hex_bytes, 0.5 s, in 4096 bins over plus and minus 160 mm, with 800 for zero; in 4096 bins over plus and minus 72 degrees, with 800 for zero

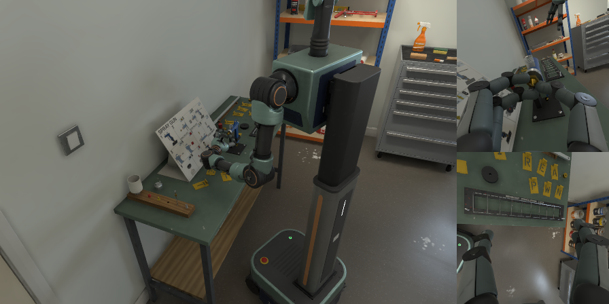R 290 715 1691, -20 86 46, 28 -40 87, 126, tips 0 -75 146, 12 74 147, -12 74 147. L -26 820 1356, 39 -2 92, 86 38 -35, 0, tips 0 12 129, 12 -12 132, -12 2 126. Base. Camera 979, -2 57 82, 100 3 0

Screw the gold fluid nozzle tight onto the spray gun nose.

80080080080080080000080080080080080080080080080082D7C380A7EF837E3AFFF800800800800800800800800800800800800
